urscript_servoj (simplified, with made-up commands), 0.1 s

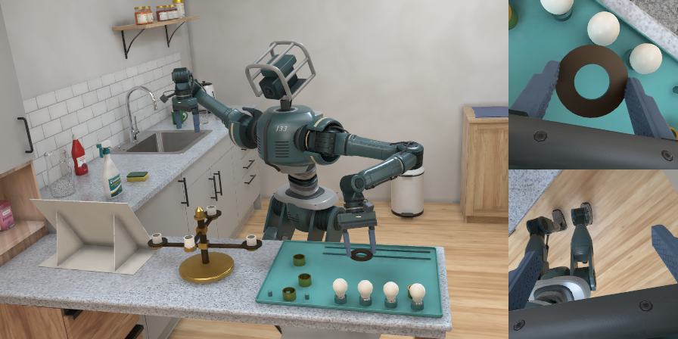R joints 154 55 -115 108 -48 107 -129, 330 -261 437, 0 0 -100, 0 -100 0, 110. L joints 105 107 -109 114 -117 76 63, 336 572 144, 26 31 -91, 78 -63 1, 66. Torso joints 425. Base. Camera 1530 1430 920, -64 -70 -32, -72 69 -9
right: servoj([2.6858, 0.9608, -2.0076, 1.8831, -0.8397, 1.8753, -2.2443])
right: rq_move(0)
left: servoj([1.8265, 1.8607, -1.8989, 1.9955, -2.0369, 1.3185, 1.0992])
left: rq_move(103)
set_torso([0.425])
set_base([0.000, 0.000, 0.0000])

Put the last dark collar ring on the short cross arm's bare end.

left: servoj([1.8432, 1.7379, -1.8231, 2.0413, -1.9783, 1.4226, 1.1465])
left: rq_move(117)
set_base([0.000, 0.000, -0.0002])
